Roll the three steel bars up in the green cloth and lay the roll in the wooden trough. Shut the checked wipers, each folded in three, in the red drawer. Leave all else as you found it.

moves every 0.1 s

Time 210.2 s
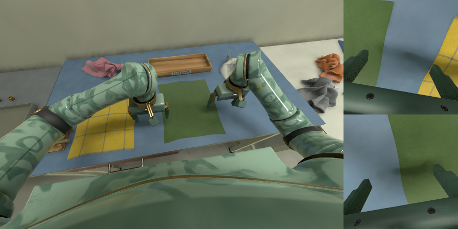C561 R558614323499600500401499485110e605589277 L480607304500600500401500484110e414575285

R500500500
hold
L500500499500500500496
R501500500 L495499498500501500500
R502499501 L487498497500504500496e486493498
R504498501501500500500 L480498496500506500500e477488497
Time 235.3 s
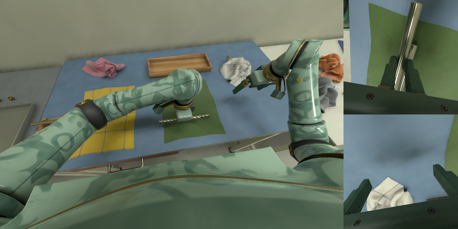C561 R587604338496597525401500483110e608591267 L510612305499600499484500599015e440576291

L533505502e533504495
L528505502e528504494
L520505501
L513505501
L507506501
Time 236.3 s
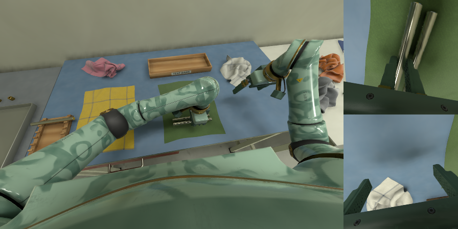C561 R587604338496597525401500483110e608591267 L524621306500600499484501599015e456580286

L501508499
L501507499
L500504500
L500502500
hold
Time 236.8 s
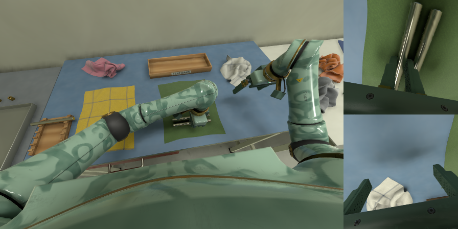C561 R587604338496597525401500483110e608591267 L524624306500600499484501599015e456582284

hold
hold
L500499500
hold
L500500499
hold
hold
L499500500
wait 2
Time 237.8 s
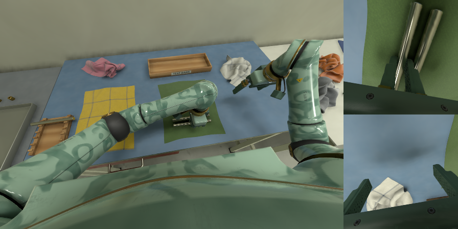C561 R587604338496597525401500483110e608591267 L524624306500600499484501599015e456582284

L500501500500500500510
L500501500500500500505
hold
hold
hold
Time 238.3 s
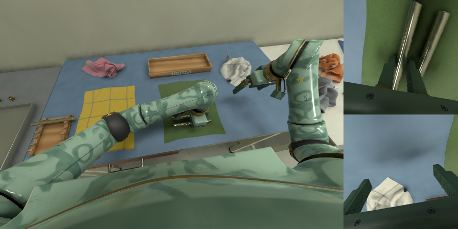C561 R587604338496597525401500483110e608591267 L524625306500600499484501599020e456582284

hold
L500494499
L499489499e501497502
L499485500
L499483500
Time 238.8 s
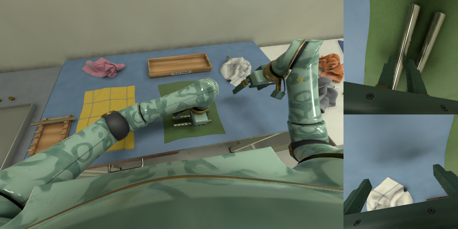C561 R587604338496597525401500483110e608591267 L524622306500600499484501599020e456581285

L499483500
L498485499
L495488499e494488510
L492491499500500500503
L485493499
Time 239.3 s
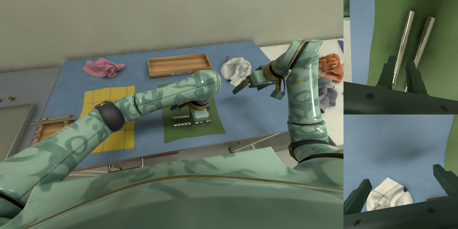C561 R587604338496597525401500483110e608591267 L522613306500600500484500599023e453575290

L478494500
L471494500
L466494500500500501504e467498503
L460495499e462499501
L456495499e457498498
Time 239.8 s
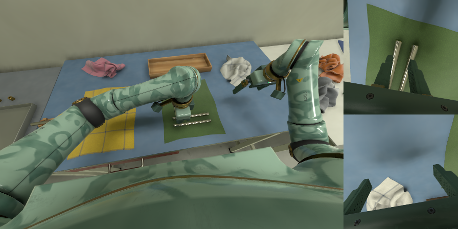C561 R587604338496597525401500483110e608591267 L505610306500600500484500599027e437574292

L451495499e454497495
L449495499499500500504e452497491
L447496500e451497487
L446497500e452497482
L446497500e454497478
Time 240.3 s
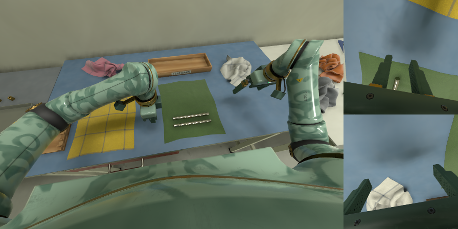C561 R587604338496597525401500483110e608591267 L477608305501600500484500599031e410573285

L447498499500500501504e457497475
L448499499e461498473
L450499500e464498471
L453499500e469497472
L455500500e473497471
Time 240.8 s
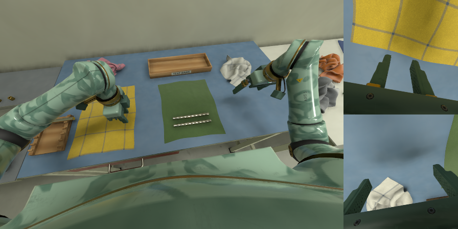C561 R587604338496597525401500483110e608591267 L449607305500600500484500599035e389572270

L456501500e476497470
L454500500e477496469
L451501500e478496469
L449501500e480495468
L449501500e483494469
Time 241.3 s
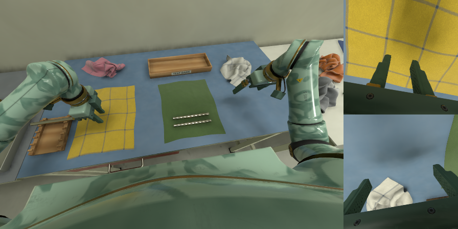C561 R587604338496597525401500483110e608591267 L426607306500600500484500599035e377570253

L449501500e486493471
L449502501e488492474
L449502501e490492478
L451502500e492493481
L453502500e494494484
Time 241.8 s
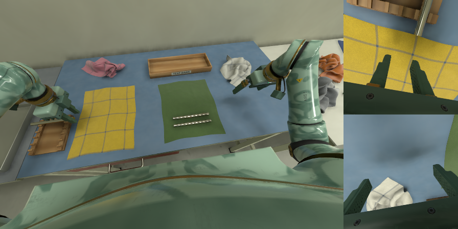C561 R587604338496597525401500483110e608591267 L395608306500600500484500599035e370566239

L456502500e496496488
L459502500
L464502500
L468502500
L474502500
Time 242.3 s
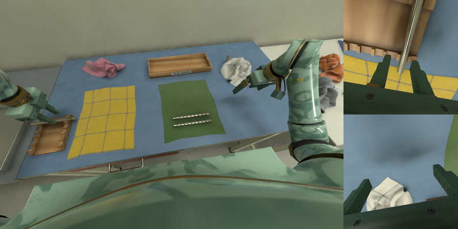C561 R587604338496597525401500483110e608591267 L373610306500600500484500599035e369564234

L479503500
L485504500
L490504500
L493505500
L494507499
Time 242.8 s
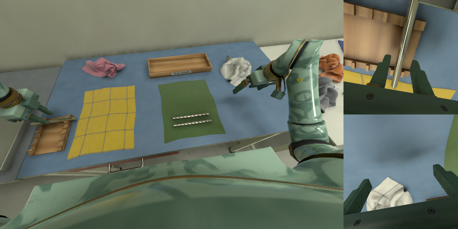C561 R587604338496597525401500483110e608591267 L366612306500600500484500599035e369564234

L496506499
L497504500e503506501
L499502500
hold
hold
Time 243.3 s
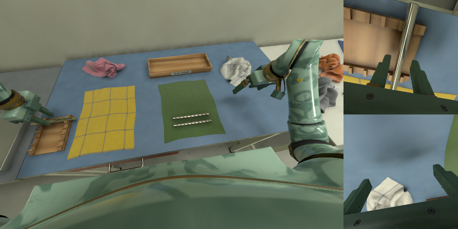C561 R587604338496597525401500483110e608591267 L364614306500600500484500599035e370567234

hold
L500503500
L500507500500500500497
L500509499
L500510499
L500509500
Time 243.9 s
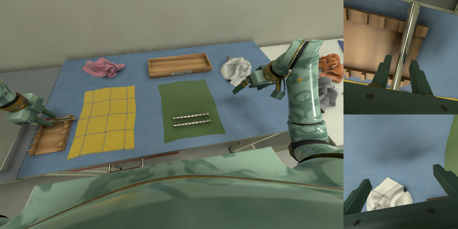C561 R587604338496597525401500483110e608591267 L364618306500600500484500599032e371568234

L500507500
hold
L500500500500500500497
hold
hold
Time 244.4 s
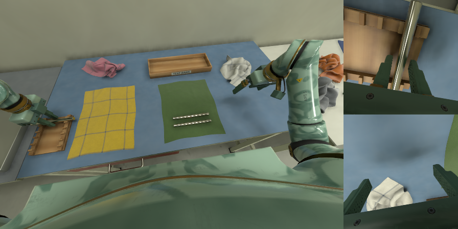C561 R587604338496597525401500483110e608591267 L364620306500600500484500599029e371569234

hold
hold
L500500499500500500493
hold
L500499500500500500493
L500499500
